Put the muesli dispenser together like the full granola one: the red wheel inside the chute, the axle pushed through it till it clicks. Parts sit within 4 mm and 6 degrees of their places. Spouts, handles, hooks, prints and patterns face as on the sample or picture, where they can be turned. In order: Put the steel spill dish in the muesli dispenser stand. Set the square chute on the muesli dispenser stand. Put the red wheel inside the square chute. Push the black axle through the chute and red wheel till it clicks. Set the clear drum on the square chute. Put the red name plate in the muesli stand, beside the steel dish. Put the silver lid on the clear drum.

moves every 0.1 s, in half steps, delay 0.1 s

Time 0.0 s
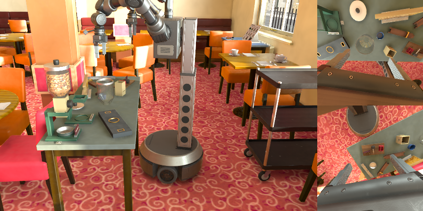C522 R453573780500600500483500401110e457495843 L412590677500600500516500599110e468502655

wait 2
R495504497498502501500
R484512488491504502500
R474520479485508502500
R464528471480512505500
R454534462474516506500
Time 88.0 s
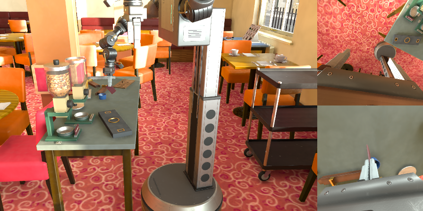C522 R419647696497599485492485401002e443548755 L479542495500600500473500596110e540454498

R489498429476534496500
R490498432477532494500
R489498429475532494500e498518485
R491498430475532492500
R489498429476532490500
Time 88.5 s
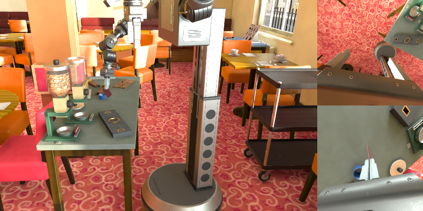C522 R416646678494594467463467413002e443553752 L479542495500600500473500596110e540454498

R491498430476532490500
R491500430474532487500
R491498430474530487500e522554479
R491498428475530486500e542580473
R493500428475530486500e556598464
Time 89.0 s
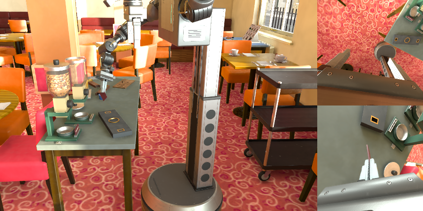C522 R413646660493586449438456435002e444561747 L479542495500600500473500596110e540454498

R493500430475530484500e559596455
R491498430475528484500e555590446
R490498432476528482500e550578438
R491500430474526481500e546570431
R491500430474526479500e542560428
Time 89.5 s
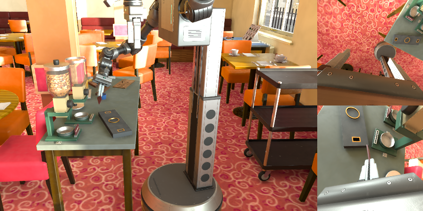C522 R412646643491575434418457462002e457583736 L479542495500600500473500596110e540455498

R491502428474526479500e535552424
R490502423475524477500e528544420
R491508420475522477500e521536415
R489516413478518480500e518530401
R491526413483514485500e516524393
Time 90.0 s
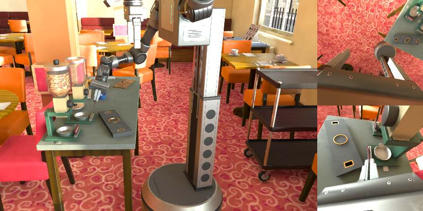C522 R409647624489561421406469489002e466596716 L479542495500600500473500596110e540454498

R493534436490508491500e512516410
R496536466e508508442
R499524489
R499510498
hold
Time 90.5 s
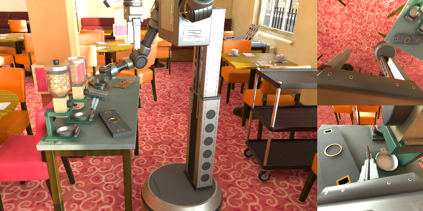C522 R408654612489556418404474495002e468599698 L479543494500600500473500596110e540455498

hold
hold
R498506500
R499514498499500498500
R499514498
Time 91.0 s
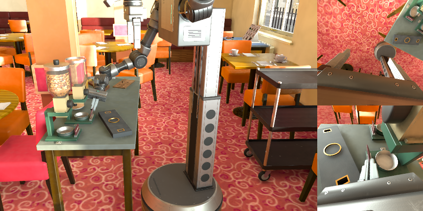C522 R408655612489556418404474495002e468599697 L479542495500600500473500596110e540455498

R500510500
R502506500
R506504501
R508504502501500496500
R506504501502500492500
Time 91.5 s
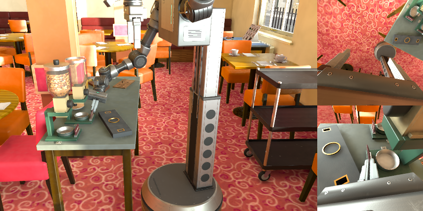C522 R408657612489556418403475496002e467599696 L479542495500600500473500596110e540454498

R501504502502500484500
R501504506501498478500e470482478
R498504508500498473500
R497502505500500473500
R497504503505500479500
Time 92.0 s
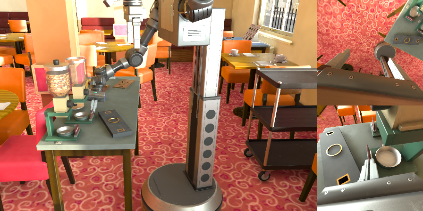C522 R407658613498557418401490495002e462596693 L479542495500600500473500596110e540454498

R498506501508500483500
R499508498513500491500
R499508496514500495500e498496481
R501506494512500501500e508506483
R501504494508500500500
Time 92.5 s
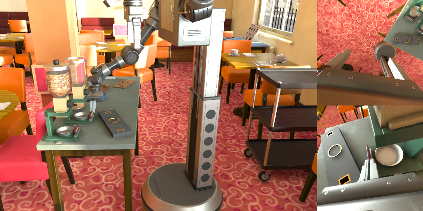C522 R407659612504564423400501495002e455591689 L479542495500600500473500596110e540454498

hold
hold
hold
R500502500500500500511
hold
hold
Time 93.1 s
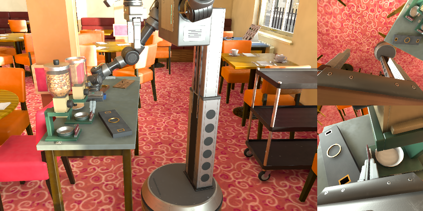C522 R407659612504566425400500495002e456591688 L479542495500600500473500596110e540454498

hold
hold
hold
hold
hold
hold
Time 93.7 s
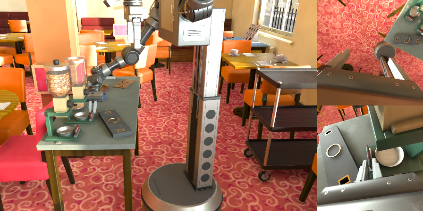C522 R407660612504566425400500495013e456591688 L479542495500600500473500596110e540454498

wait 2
R500478516e516510504
R498456533500498502500e524518512
R492450541505494512500
R486460542512486519500
R481474534514482526500
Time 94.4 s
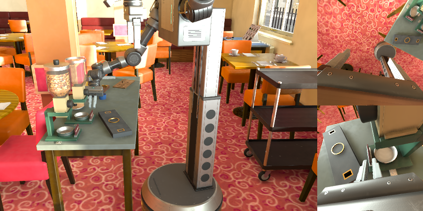C522 R405652618502568427400495493013e460594690 L479542495500600500473500596110e540455498

R478484532516480529537
R481490526517478531500
R479490526519476530500
R481492528519476530500
R479492528520476528500
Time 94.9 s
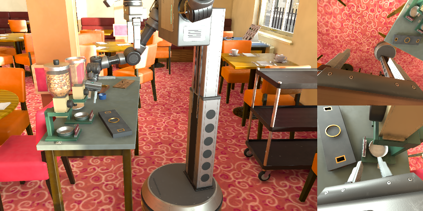C522 R400648625497578438408474472050e458594695 L479542495500600500473500596110e540454498

R479494528520476528500
R477494525520476526500
R476494529520474526500
R476494529523474524500
R477494527523474524500
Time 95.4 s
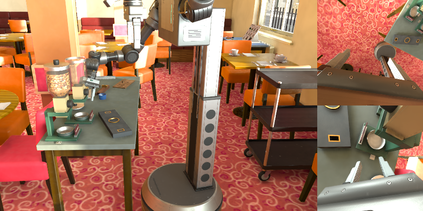C522 R395647632489586451424461448050e455591700 L479542495500600500473500596110e540454498

R477494527523474522500
R479494528523472522500
R476494529524472520500
R477496527524472520500
R477496527524472518500
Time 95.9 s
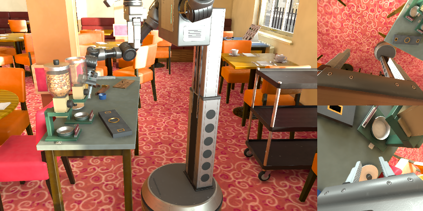C522 R389645639482592465447461424050e450587703 L479542495500600500473500596110e540454498

R477496527524472518500
R477496527525472516500
R477496527525472514500
R474496529527472515500
R475498527527472515500
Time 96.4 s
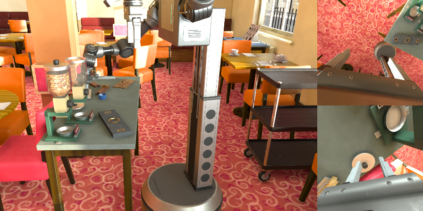C522 R383645646475595480474474407050e445583705 L479542495500600500473500596110e540454498

R477500527528472513500
R474502529528470511500
R474506529526472511500
R474516522521478507500
R477526517515486506500
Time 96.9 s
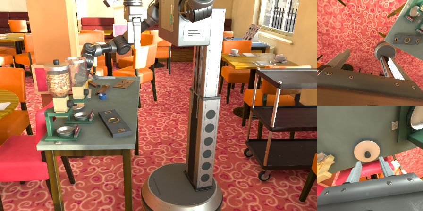C522 R376645653467594495500495400050e440578706 L479542495500600500473500596110e540454498

R483520510507492504500
hold
R500500500500500500500
R502500500
hold
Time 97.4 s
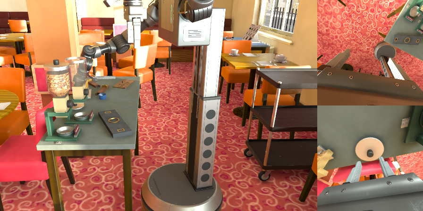C522 R374649655466594498504500400050e439576706 L479542495500600500473500596110e540454498

hold
hold
R494522499
R486546497
R482560498
R482558500
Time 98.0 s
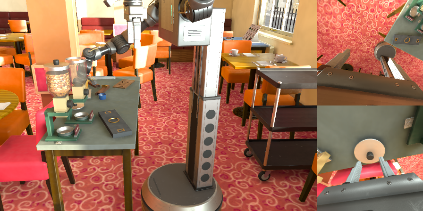C522 R372655654466594498504500400050e439576704 L479542495500600500473500596110e540454498

R485546501
R492530500
R496512499
R500504500
hold
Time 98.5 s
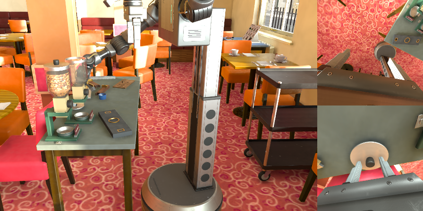C522 R370663654466594498504500400050e438576698 L479542495500600500473500596110e540454498

hold
R500500502500500500471
hold
hold
R500500500
hold
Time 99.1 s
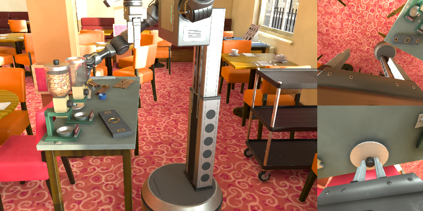C522 R369663654466594498504500400024e438576698 L479542495500600500473500596110e540454498

hold
R500500500500500500496
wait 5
R500486500
R500468500e492490517
R497444495500498500500
R497428489500494498500
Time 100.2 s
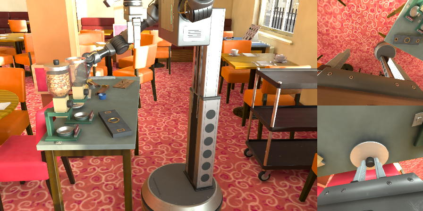C522 R369659654466594499504500400024e438576699 L479542495500600500473500596110e540454498

R491410477500488498500
R487400468501480496500
R485396459501472496500
R484394455501468496500
R485394453501468496500
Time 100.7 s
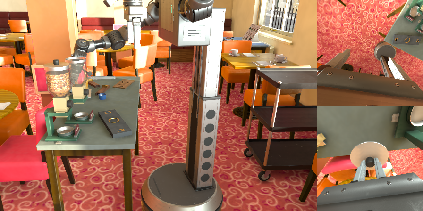C522 R367636647468595494520500402024e432569700 L479542495500600500473500596110e540454498

R483394453501468496500
R483394451501468496500
R483394453500466498500
R485396453500466498500
R485396453500466498500
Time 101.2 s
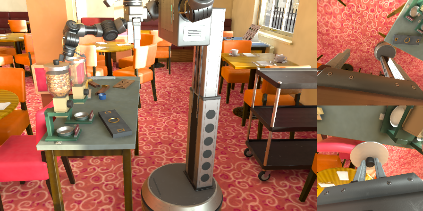C522 R363610636473595486547500412024e424553690 L479542495500600500473500596110e540454498

R485398451498468500500e473400460
R485396451498466500500e478388464
R489394452498466501500e482382463
R496396452498466501500e493388453
R505400454498468501500e499398461
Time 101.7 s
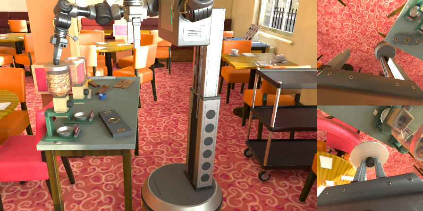C522 R360584623479595478571499429024e418528680 L479543495500600500473500596110e540454498

R515408456498470501500e505410470 Le500498500
R531430465497472503500e499440504
R550458473497476503500e493470527
R569484478498480501500e490492549
R581500481498484501500e491496553
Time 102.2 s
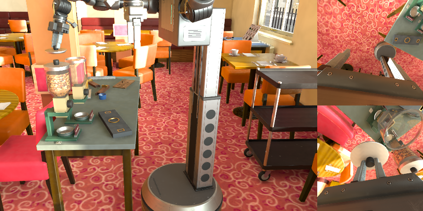C522 R367567614483594472585500448024e417509677 L479543494500600500473500596110e540454498

R572510483498490500500e493498544
R555518487498494500500e496500524
R528510488e499494512
R512506495e500492502
R502500499
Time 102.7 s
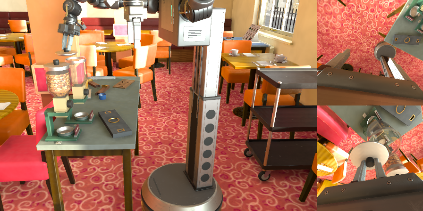C522 R380570610484594470589500454024e416508686 L479543495500600500473500596110e540454499

hold
hold
hold
hold
R514498495501500502500e500490498
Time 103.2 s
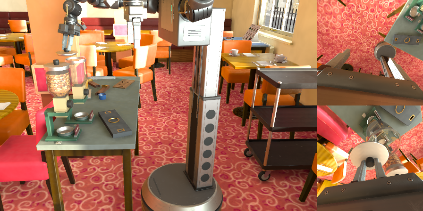C522 R380569610484594469589500454024e416508686 L479542495500600500473500596110e540454498

R529500491503500505500e501480502
R540500487502500507500e501478502
R544500488502500507500e502480500
R540502489503500505500e503476495
R533506490501500504500e503476495
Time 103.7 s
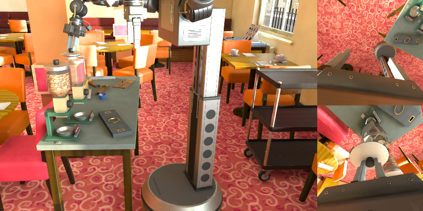C522 R388570608480594471589505454024e416504686 L479542495500600500473500596110e540454498

R520510493501500504500e502484499
R511514497501500504500e500498498
R502516500e499510496
R502516500
R504510499
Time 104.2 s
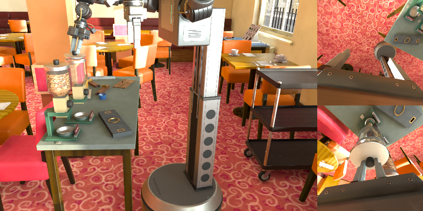C522 R392573607477593472588508454024e417502685 L479543495500600500473500596110e540454498

R509506498499500498500
R506506499499500494500
R502508500498500491500
R498510501497500489500
R495512503496500491500
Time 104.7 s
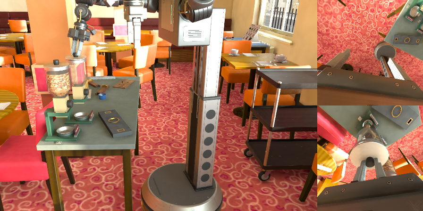C522 R393575606481594471589504454024e416504685 L479542495500600500473500596110e540454499

R497508503498500493500
hold
hold
hold
hold
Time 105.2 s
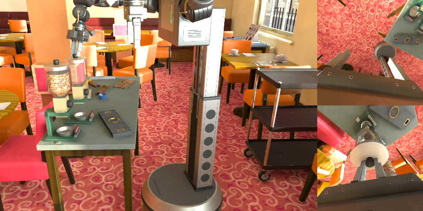C522 R392576607485594470589500454024e416506686 L479542495500600500473500596110e540454499

R500500500500500500516
hold
hold
R500500500
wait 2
R501480502
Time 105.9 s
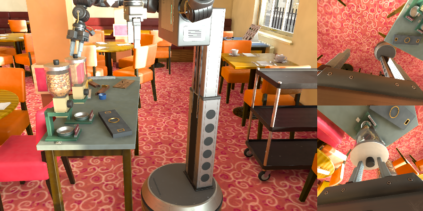C522 R392577607485594470589500454040e416506686 L479542495500600500473500596110e540454499

R504458509500500500540e503464513
R509446523498502500540e504448526
R515450539499504498540e506442543
R521456559499508498540e505454561
R522460569499510498533e506468569
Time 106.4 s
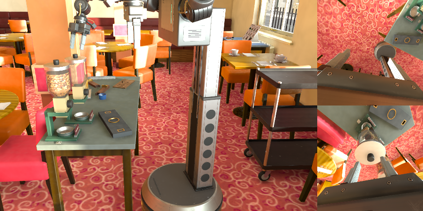C522 R394567612485594470588499452065e417497691 L479543495500600500473500596110e540454498

R520466569499510498500e508470568
R517476556499506496500e511466554
R511486532
hold
R502500499
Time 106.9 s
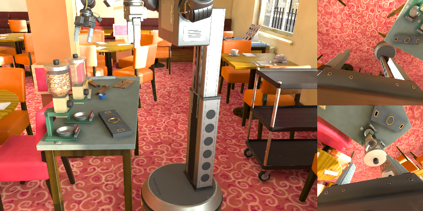C522 R398560625485594470585497447090e419489705 L479542495500600500473500596110e540454499

hold
hold
R500500502
hold
hold
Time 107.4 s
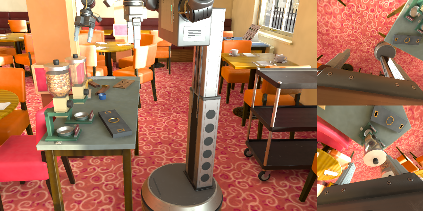C522 R398560625485594470585497447090e419489705 L479542495500600500473500596110e540454499

hold
hold
hold
hold
hold
hold
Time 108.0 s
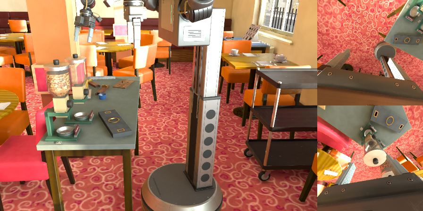C522 R399561625485594470585497447090e419489705 L479542495500600500473500596110e540454499

hold
hold
hold
hold
hold
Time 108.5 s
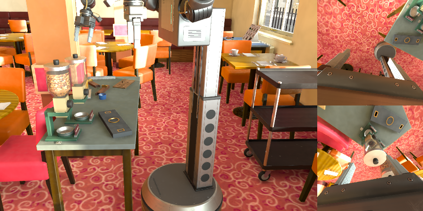C522 R399560625485594470585497447090e419489705 L479542495500600500473500596110e540454499

done
